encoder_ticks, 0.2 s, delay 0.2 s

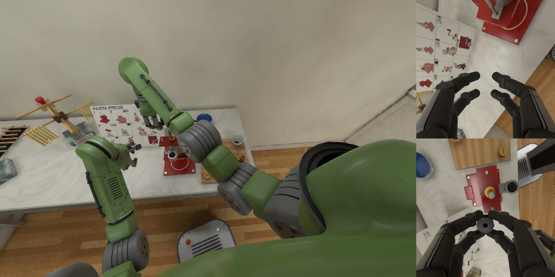R joints -26 40 57 18 65 -154 -66, 589 49 356, -1 0 -100, -92 40 0, 7, tips 19 -11 147, 18 12 146, -18 7 146, -18 -8 145. L joints 2 -24 63 90 134 128 138, 523 215 261, 45 2 -89, -89 -10 -45, 21, tips 18 19 147, 18 -18 146, -18 -18 146, -18 18 146. Torso joints 800. Base. Camera 104 -22 837, 56 -20 -81, -34 -94 0
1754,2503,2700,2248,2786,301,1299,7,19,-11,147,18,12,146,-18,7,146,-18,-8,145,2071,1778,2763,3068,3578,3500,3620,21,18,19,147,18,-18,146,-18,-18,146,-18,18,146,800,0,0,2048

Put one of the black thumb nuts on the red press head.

1735,2404,2736,2272,2709,398,1145,0,18,-5,144,18,4,143,-18,-1,142,-18,-1,142,2072,1776,2771,3060,3581,3497,3622,21,18,18,147,18,-18,146,-18,-18,146,-18,18,146,799,0,0,2048
